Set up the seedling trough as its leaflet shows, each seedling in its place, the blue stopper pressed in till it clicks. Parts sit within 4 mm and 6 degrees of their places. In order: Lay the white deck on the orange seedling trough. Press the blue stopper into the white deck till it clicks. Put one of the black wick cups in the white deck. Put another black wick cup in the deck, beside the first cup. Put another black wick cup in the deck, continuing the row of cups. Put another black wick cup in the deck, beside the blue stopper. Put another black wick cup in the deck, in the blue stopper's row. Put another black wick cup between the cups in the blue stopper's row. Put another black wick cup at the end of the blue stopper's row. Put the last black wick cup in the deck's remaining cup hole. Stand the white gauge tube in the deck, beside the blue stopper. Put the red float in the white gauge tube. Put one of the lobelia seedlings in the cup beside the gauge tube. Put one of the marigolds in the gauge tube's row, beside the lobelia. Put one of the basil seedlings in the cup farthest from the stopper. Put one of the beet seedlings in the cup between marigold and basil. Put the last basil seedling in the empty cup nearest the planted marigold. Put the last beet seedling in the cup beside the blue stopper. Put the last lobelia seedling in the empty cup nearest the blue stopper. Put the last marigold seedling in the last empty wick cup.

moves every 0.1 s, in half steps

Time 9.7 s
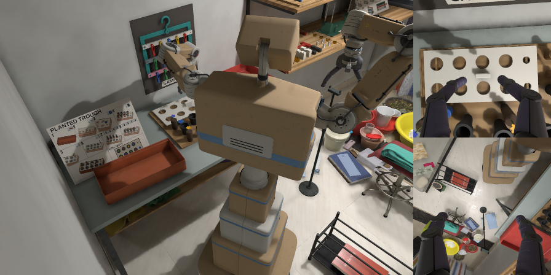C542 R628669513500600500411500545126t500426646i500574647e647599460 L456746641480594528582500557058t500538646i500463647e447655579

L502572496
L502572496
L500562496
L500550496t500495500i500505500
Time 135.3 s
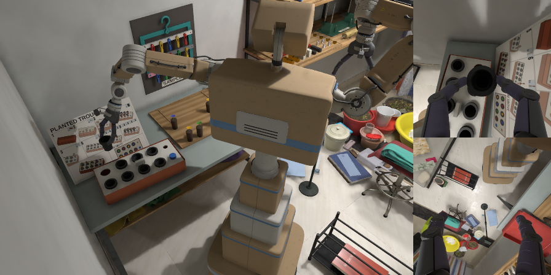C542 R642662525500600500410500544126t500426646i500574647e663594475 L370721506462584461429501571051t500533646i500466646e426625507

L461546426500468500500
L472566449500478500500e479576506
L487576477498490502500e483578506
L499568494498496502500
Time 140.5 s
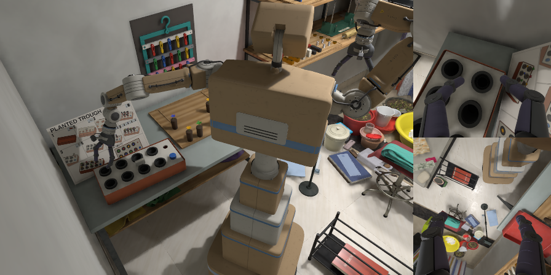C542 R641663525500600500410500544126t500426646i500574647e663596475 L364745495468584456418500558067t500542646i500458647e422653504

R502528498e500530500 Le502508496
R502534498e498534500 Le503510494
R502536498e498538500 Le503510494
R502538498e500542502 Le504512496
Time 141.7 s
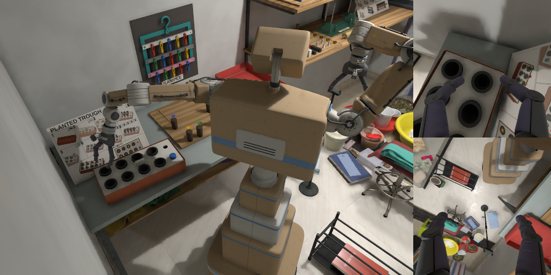C542 R641684525500600500410500544126t500426646i500574647e664616475 L364745495468584456418500558067t500542646i500458647e424659502

hold
L502500498502500498500
L502500502507500495500e500494502
L503500506515500490500
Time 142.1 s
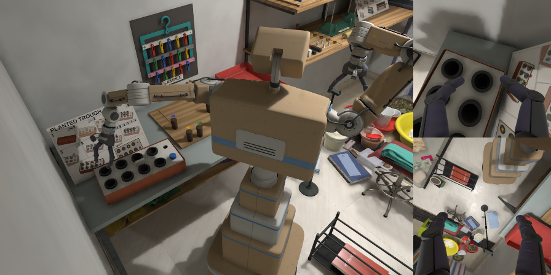C542 R641684525500600500410500544126t500426646i500574647e664617475 L364745496470585457418500558067t500542646i500458647e424659502

L503500508522498485500
L503500510530496480500
L503502510532498478500
L505504511534498478500
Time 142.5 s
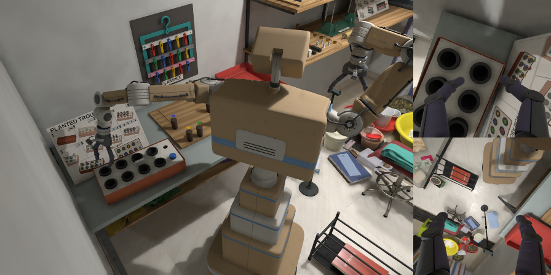C542 R642684525500600500410500544126t500426646i500574647e664617475 L365746498481594472417500556067t500542646i500458647e424659501

L505504511534496478500
L505502509532496478500
L503502510526498483500
L503500508519500488500
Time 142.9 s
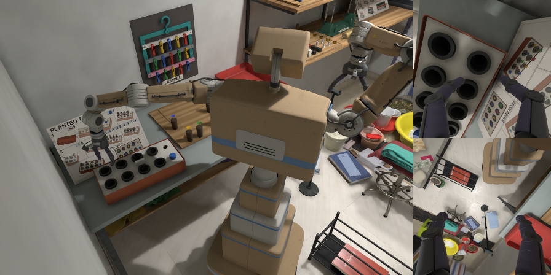C542 R641684525500600500410500544126t500426646i500574647e664617475 L366748501497600496416500554067t500542646i500458647e422665508

L502496504511500493500
L502496502
hold
hold
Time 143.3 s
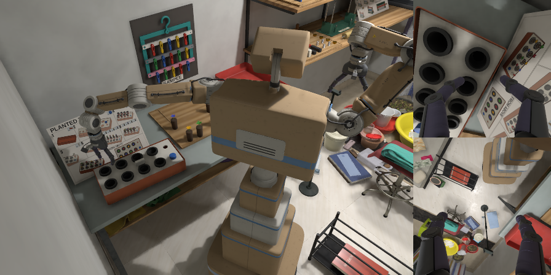C542 R642684525500600500410500544126t500426646i500574647e664617475 L366748502501600501416500554067t500542646i500458647e421668511

L506496501500502500500
L513494505502508500500
L521492510506516497500
L530490515509522493500t500494500i500506500
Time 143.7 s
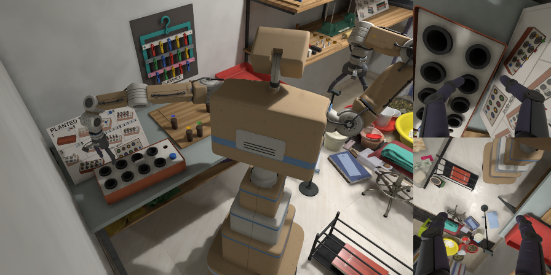C542 R641684525500600500410500544126t500426646i500574647e664617475 L368747503502600503419500559067t500542646i500458647e422665509

L537488522509528491500t500498500i500502500
L541488528509534491500t500494500i500509499
L543488527511536491500t500495500i500505500
L544486529511536489500i500505500
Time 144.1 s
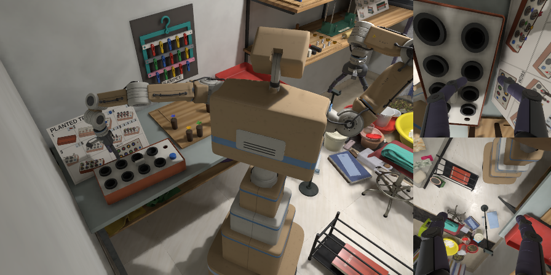C542 R641684525500600500410500544126t500426646i500574647e664617475 L376745509509599508436500577055t500536646i500465646e423660504

L544486531509534489500t500495500i500504500
L546488537507536489500i500505499
L547488541505536491500t500492499i500513498
L549488545503536492500t500498500i500504500
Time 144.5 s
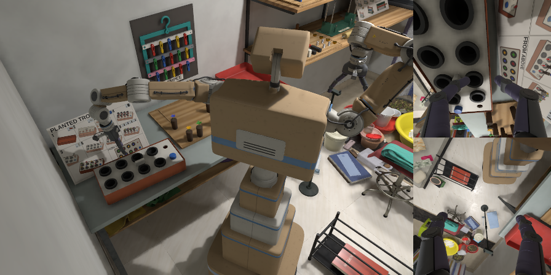C542 R641684525500600500410500544126t500426646i500574647e664617475 L385743517518598509458500591043t500530646i500471646e425655503

L550488553502536496500t500501501i500498501
L551490563502538500500t500503501
L550490571500536504500
L547492575499534508500
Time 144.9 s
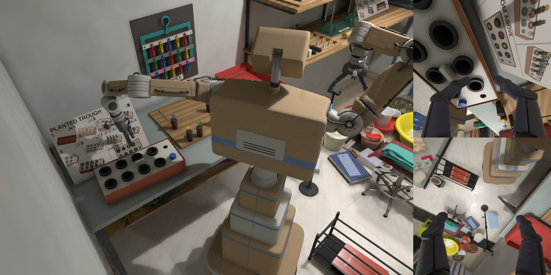C542 R642684525500600500410500544126t500426646i500574647e664617475 L396742530520598504484500599044t500531646i500470647e426651503

L541492582500534514500
L538490584502534518500
L534490585502532522500e496498521
L530492585503530524500
